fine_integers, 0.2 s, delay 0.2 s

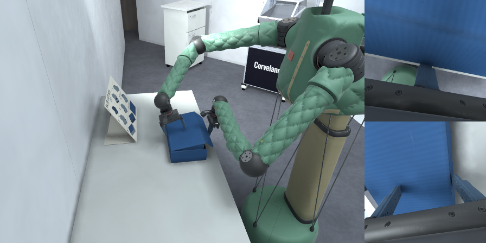R 737 -116 95, -33 0 -94, 94 1 -33, 103. L 535 -117 52, 25 0 -97, 0 -100 0, 0. Base. Camera 884 1196 1013, -12 -83 -55, -99 14 0
73690,-11579,9454,-20301,-20440,3414,10272,53546,-11652,5215,-31134,-34,-4015,0,0,0,0

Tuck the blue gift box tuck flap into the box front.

74126,-11569,10403,-18832,-18944,5545,10089,55984,-11662,9210,-31111,-44,-4115,31,-1,-2,-2
